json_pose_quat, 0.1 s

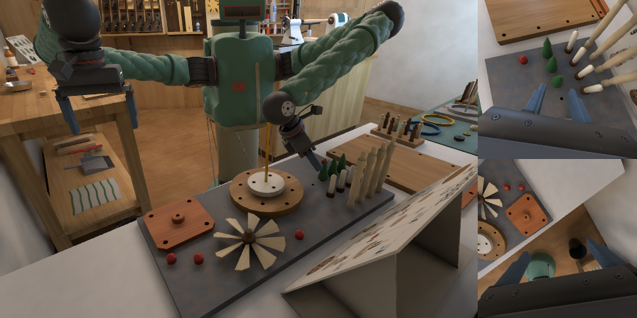R 816 -490 1071, 0 0 -100, 0 -100 0, 110. L 789 40 884, 9 57 -82, 99 -16 0, 43. Camera 1395 -320 1287, -85 18 -50, 22 98 -2
{"right": {"position": [0.816, -0.490, 1.071], "rotation": [0.000, 1.000, 0.000, -0.001], "gripper": 0.110}, "left": {"position": [0.789, 0.040, 0.884], "rotation": [0.194, -0.725, -0.620, -0.229], "gripper": 0.043}}

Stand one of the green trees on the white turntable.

{"left": {"rotation": [0.196, -0.725, -0.620, -0.228]}}
